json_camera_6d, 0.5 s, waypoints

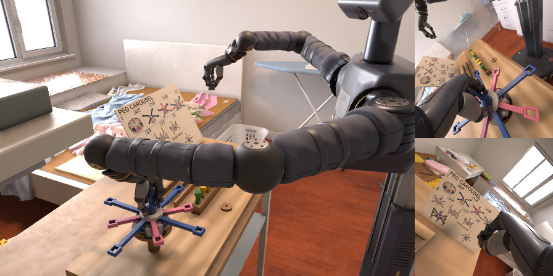R 15 -203 1270, -13 88 45, -93 -26 26, 0, tips 14 39 123, 21 48 125, 4 50 125, -12 51 122, -28 53 109. L -142 171 802, 0 91 41, -53 35 -77, 25, tips 17 -26 125, 21 -68 126, 4 -65 125, -13 -61 122, -28 -63 109. Base. Camera 1486, 0 -91 -41
{"right": {"position": [0.015, -0.203, 1.270], "rotation": [-0.348, 0.384, -0.855, -0.929, -0.265, 0.260], "gripper": 0.000, "thumb": [0.014, 0.039, 0.123], "index": [0.021, 0.048, 0.125], "middle": [0.004, 0.050, 0.125], "ring": [-0.012, 0.051, 0.122], "little": [-0.028, 0.053, 0.109]}, "left": {"position": [-0.142, 0.171, 0.802], "rotation": [0.847, 0.216, -0.485, -0.531, 0.353, -0.770], "gripper": 0.025, "thumb": [0.017, -0.026, 0.125], "index": [0.021, -0.068, 0.126], "middle": [0.004, -0.065, 0.125], "ring": [-0.013, -0.061, 0.122], "little": [-0.028, -0.063, 0.109]}, "base": [0.000, 0.000, 0.000]}

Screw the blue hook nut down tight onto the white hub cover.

{"right": {"position": [0.015, -0.203, 1.270], "rotation": [-0.348, 0.384, -0.855, -0.929, -0.266, 0.259], "gripper": 0.000, "thumb": [0.015, 0.043, 0.122], "index": [0.022, 0.050, 0.125], "middle": [0.004, 0.050, 0.125], "ring": [-0.012, 0.052, 0.122], "little": [-0.028, 0.053, 0.109]}, "left": {"position": [-0.141, 0.169, 0.801], "rotation": [0.914, -0.168, 0.370, 0.407, 0.379, -0.831], "gripper": 0.034, "thumb": [0.016, -0.022, 0.125], "index": [0.021, -0.072, 0.125], "middle": [0.004, -0.071, 0.125], "ring": [-0.013, -0.072, 0.122], "little": [-0.028, -0.074, 0.109]}, "base": [0.000, 0.000, 0.000]}
